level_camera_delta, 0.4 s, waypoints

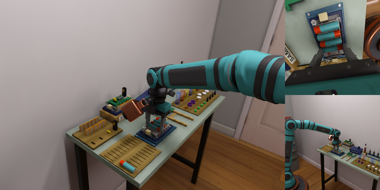R 83 518 753, 0 100 0, 79 0 -61, 63. Camera 1348, 3 45 90, 100 -6 0

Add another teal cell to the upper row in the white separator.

R500500500500500500511
